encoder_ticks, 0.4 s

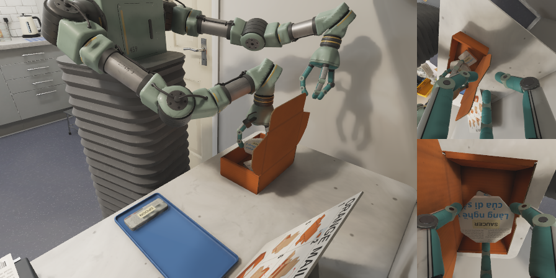R joints 56 -3 -56 70 93 -134 -34, 525 45 104, -1 -1 -100, -76 65 0, 97, tips 0 -58 147, 48 26 147, -50 27 147. L joints 76 16 -33 39 113 -140 -68, 650 205 252, -9 -33 -94, 70 65 -29, 37, tips 0 26 146, 23 -13 147, -23 -13 147. Torso joints 397. Base. Camera 727 -672 538, -42 76 -49, 88 48 -1
2682,2012,1409,2847,3111,525,1662,97,0,-58,147,48,26,147,-50,27,147,2909,2225,1668,2492,3329,460,1278,37,0,26,146,23,-13,147,-23,-13,147,397,0,0,2048

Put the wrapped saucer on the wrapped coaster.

2677,1986,1417,2805,3058,563,1610,82,0,-51,147,33,21,146,-35,22,146,2909,2225,1669,2492,3329,460,1278,38,0,27,146,23,-13,147,-24,-13,147,397,0,0,2048
